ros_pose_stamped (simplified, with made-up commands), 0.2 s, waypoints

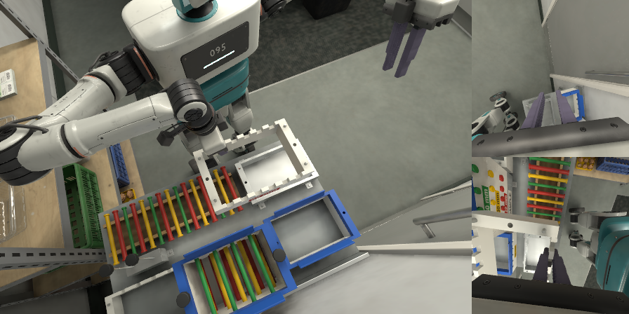R 328 -122 298, 2 15 -99, -98 21 1, 10. L 448 338 419, 34 -7 -94, 92 -20 34, 30. Base. Camera 589 -220 912, -33 18 -93, 56 82 -4
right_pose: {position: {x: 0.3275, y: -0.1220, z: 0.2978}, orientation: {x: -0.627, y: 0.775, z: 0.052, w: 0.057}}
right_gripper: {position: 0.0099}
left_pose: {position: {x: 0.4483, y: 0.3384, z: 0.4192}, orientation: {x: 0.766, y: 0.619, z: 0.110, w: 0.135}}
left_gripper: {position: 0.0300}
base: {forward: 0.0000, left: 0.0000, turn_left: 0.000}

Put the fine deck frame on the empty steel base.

right_pose: {position: {x: 0.3135, y: -0.0728, z: 0.2788}, orientation: {x: -0.628, y: 0.773, z: 0.055, w: 0.069}}
right_gripper: {position: 0.0002}
left_pose: {position: {x: 0.4479, y: 0.3387, z: 0.4189}, orientation: {x: 0.766, y: 0.619, z: 0.109, w: 0.135}}
base: {forward: 0.0002, left: 0.0000, turn_left: 0.000}
